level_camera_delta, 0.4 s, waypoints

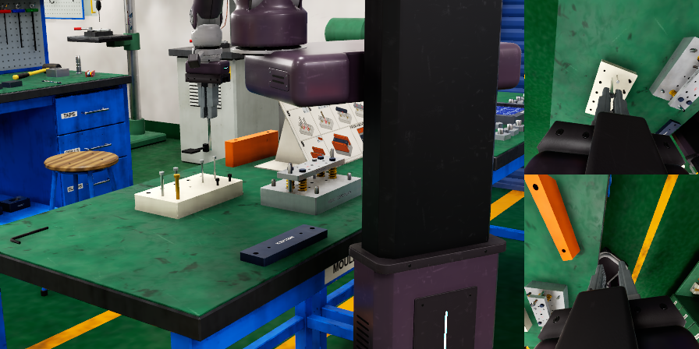R 490 308 1796, 0 100 0, 96 1 -27, 26. L -132 294 1766, -1 100 1, 90 1 -44, 10. Base. Camera 487, 0 25 97, 100 2 0

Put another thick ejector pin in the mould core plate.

R501500500500500500500 L639497465499500499490 B500500500
